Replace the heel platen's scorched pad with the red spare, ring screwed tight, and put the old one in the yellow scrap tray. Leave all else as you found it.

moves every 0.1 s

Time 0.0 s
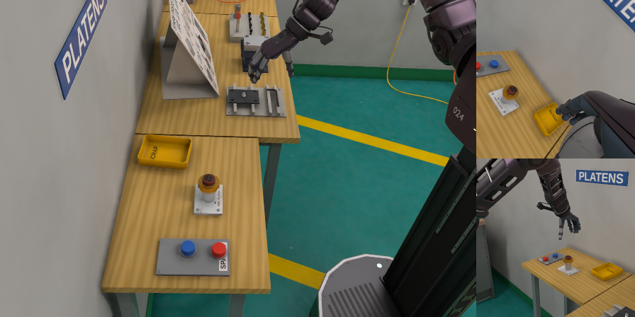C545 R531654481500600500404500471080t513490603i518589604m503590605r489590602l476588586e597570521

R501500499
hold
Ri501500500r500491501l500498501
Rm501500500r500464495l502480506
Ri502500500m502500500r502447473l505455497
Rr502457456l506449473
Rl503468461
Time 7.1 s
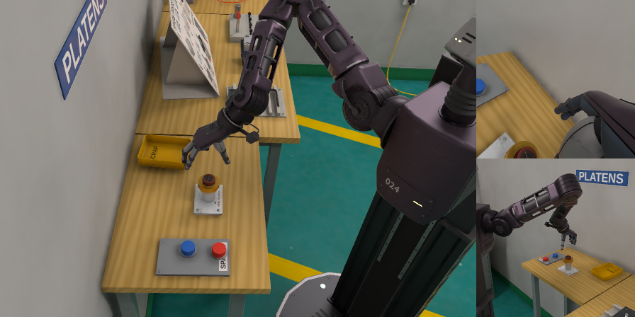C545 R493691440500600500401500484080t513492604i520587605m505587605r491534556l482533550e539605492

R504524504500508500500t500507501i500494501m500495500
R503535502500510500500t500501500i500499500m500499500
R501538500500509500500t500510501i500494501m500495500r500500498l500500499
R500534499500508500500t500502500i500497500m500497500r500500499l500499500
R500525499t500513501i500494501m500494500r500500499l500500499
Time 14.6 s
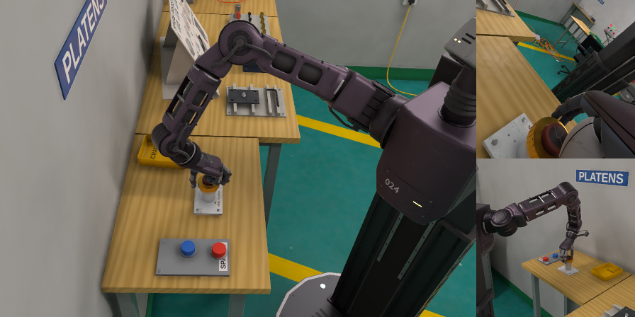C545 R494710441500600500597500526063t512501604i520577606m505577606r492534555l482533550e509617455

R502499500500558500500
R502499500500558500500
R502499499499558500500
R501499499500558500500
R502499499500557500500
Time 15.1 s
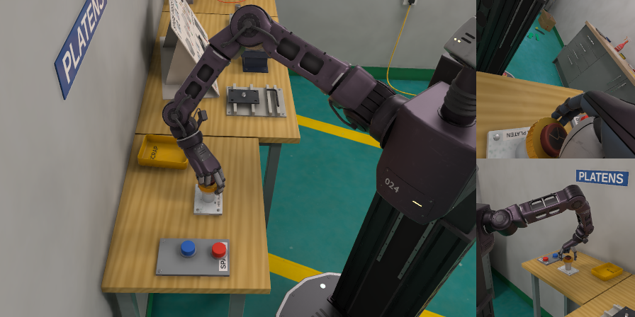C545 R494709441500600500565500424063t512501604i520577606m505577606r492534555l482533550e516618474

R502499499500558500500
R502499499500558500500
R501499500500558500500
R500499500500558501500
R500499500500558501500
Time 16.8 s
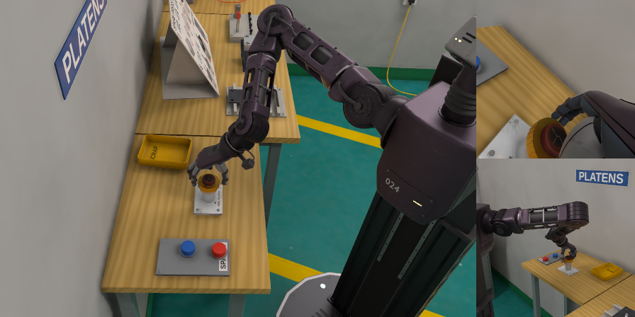C545 R494709442500600500400500500063t512501604i520577606m505577606r492534555l482533550e533629497

Rt500505500i500497500m500496500
Ri500491500m500495500
R500500499500498500500t500505500m500495500
R500500499500493500500t500505500i500497500m500495500
R501500499500482500500t500505500i500503500m500496500
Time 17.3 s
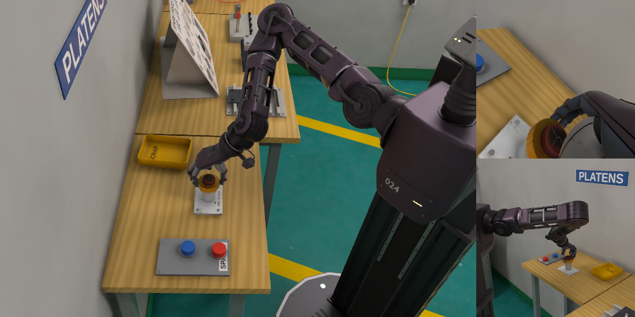C545 R494709441500600500400500493051t513507604i520571606m505571606r492534555l482533550e533628497

R501499499500470500500t500509500i500497500m500496499
R501499499500457500500t501527496i499487499m500487497r500500498l500501498
R500499499500447500500t503542487i498477496m500479493l501500498
R500499499500442500500t503545484i498477496m500477493r500500497l501500498
R500499499499441501500t502542485i498477495m500477493l501500498
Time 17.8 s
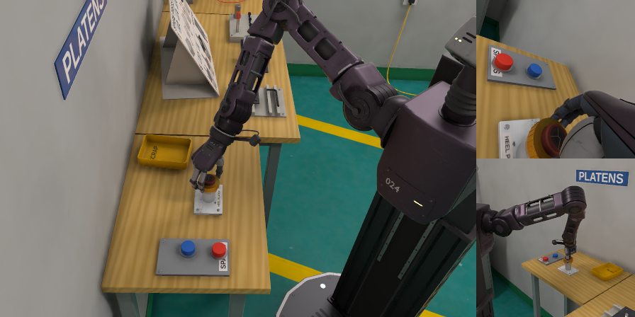C545 R494709442500600501438501422047t514510605i520570606m504570605r492534553l483533548e535615494

R500499498499440501500t501536489i499480496m500481495r500500498e474483466
R500499498500440500500t500528493i499485498m501485497r500500498l500500498
R500499498500440499500t499521496i499490499m501489498r500500498l500500498
R500499499500440499500t499516498i499493500m501492499r500500498
R501499499500440500500t498512499i499496500m500494499r500500498l500501498
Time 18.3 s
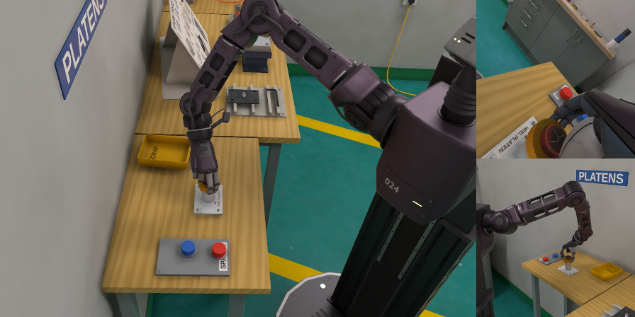C545 R494709442500600500537500407048t513509605i521570606m505570606r492534550l482533545e522613480

R501499499500440500500t498509499i499497499m500495499r500500498
R501499499500441500500t498507499m500496499r499501499
R500499499500441500500t499512499i499495500m500494499l500501500
R501499498500441500500t500519498i499491500m500490498
R501499498500442500500t500526495i499487499m500486497r500501499
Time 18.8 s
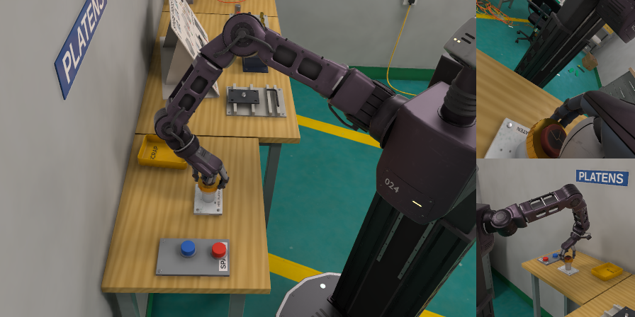C545 R494709442500600500599500485048t513508604i520570606m505570605r491535549l482535544e512618465

R501499499500441500500t500528495m500486497l500500499
R501499499500441500500t500527495r500501499
R501499499500440500500t499524496r500501499
R502499499500441500500t499522497i499490499m500489498
R502499499500441500500t499519497i499491499m500490498
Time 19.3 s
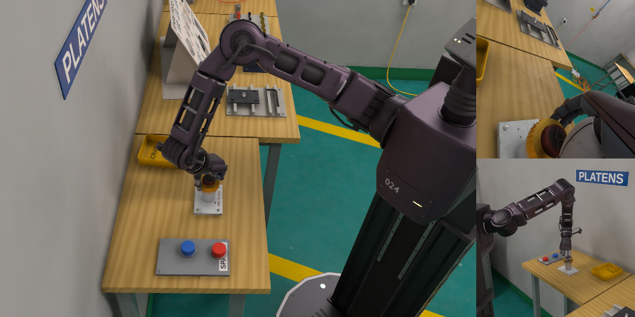C545 R494709442500600500563500578048t513509605i520570605m505570605r492536547l482535543e509613449

R502499499500441500500t499517498i499492500m500491499e505485492
R502499499500441500500t499515498i499493499e505490505
R502499500499441500500e505493513
R502499500499441500500t499518498i499491499m501489498e506495521
R502499500499440500500e507497527
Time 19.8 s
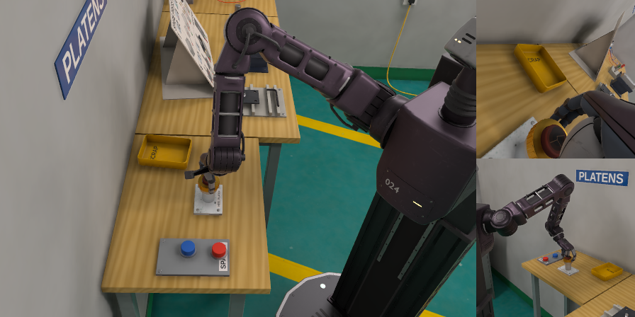C545 R494709441501600500464500593048t513508604i520570605m505570606r492536547l482535543e511608451

R501499499500441501500m500490498
R501499499500442501500t499519497
R502499499500447500500t500521497
R502499499499455500500t500524496i499490499m500489497
R502497500499466500500t500522496i499490499
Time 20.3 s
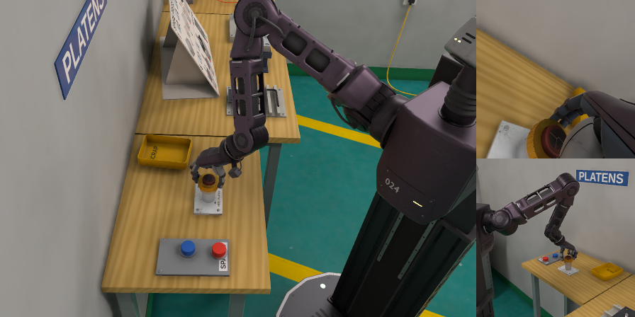C545 R494709441500600500404500530048t512509604i520569605m505570605r492536547l482535543e517606465

R502495500500475500500t500521497i499491499
R502495500500487501500t500520497m500489498
R501496499500495501500t499519497m500490498
Rt499518497i499491499
Rt499517498
R501496500i499492499
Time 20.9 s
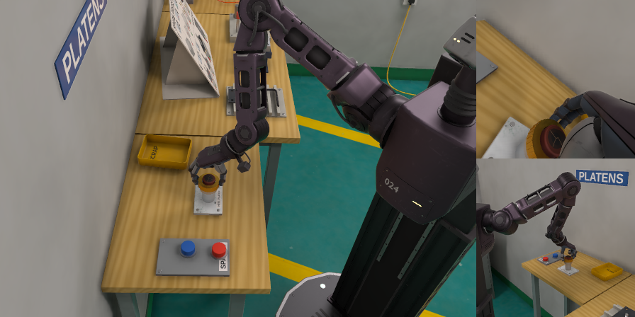C545 R494708441500600500401500513048t513509605i520570605m505570606r492536547l482535543e520605469

hold
hold
R501498500500501500500t499509499i500496500m500495499e502502505
R501500500500503501500t500501500i500500501m500501500e501507509
R501499500500512501500t500498500i500502500m500502500e499511508
R501499499500524500500t500496500i500504500m500504500
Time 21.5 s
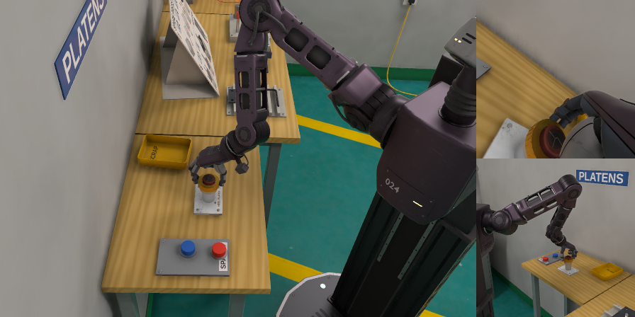C545 R494708442500600500403500524052t512506605i520571606m505572606r492536547l482535543e520607472

R501500499500539499500t500493500i500507500m500507500r500500501l500500501e487508482
R501501499500551500500t500495500m500505500r500500503l501498502e482507469
R501500499500557500500i499503500r500499503l500499504e484504463
R501500499500558500500t501500500r500498505l500499503e487500462
R501500499500559499500t500501500e491500466
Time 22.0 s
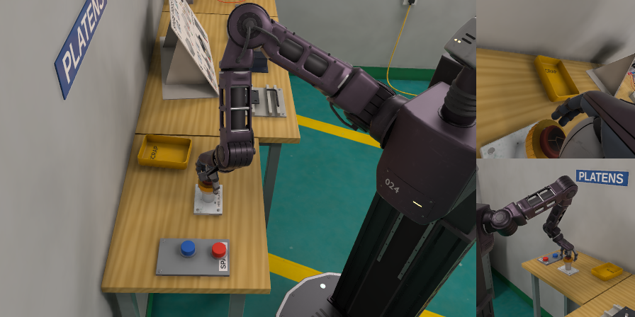C545 R494708442499600500459500591063t513501605i520577606m505577606r492534552l482533547e513610458

R502500499500559499500r500500503l500500501
R502500500500559499500r500500502l500500501e494506484
R502499501500558500500r500500502
R502499500500558500500l501500501e496508495
R503500499500558500500l501500501e497510502
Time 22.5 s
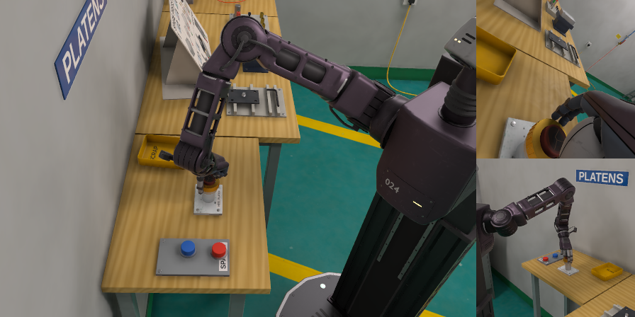C545 R494709442500600500548500588063t513502605i520577606m505577606r492534555l482533548e510613451

R502500499500558500500l500500501e498510508
R502500499499558500500l500500501e499508512
R501500500499558500500l500500501
R501499500499559500500
R502499500500559499500l500500501
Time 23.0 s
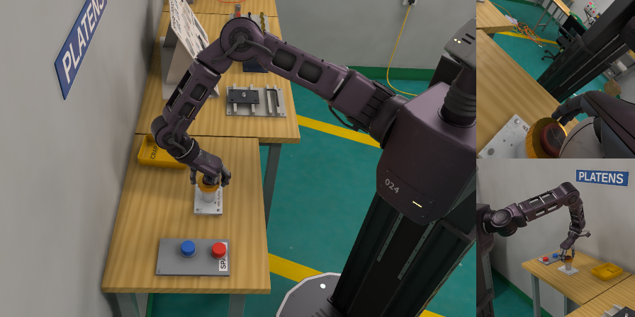C545 R494709441500600500600500494063t512502605i520577606m505577606r492534555l482533549e510617458

R502499500500558500500
R501499500500558500500
R502499499499558500500
R502500499499558500500
R502500499500558500500
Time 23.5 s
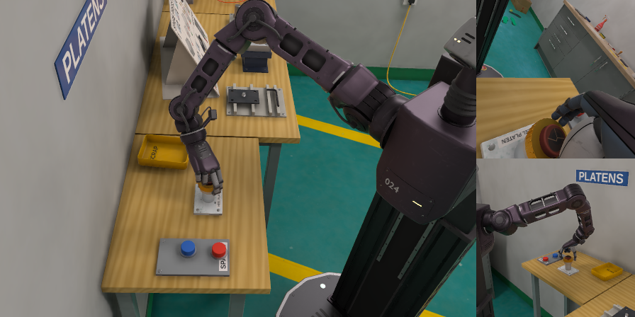C545 R494709441500600500547500412063t512502605i520577606m505577606r492534555l482533550e519616477

R501500499500558500500
R501499499500558500500
R500499500500558500500
R500500500501558500500
R500500500501558500500
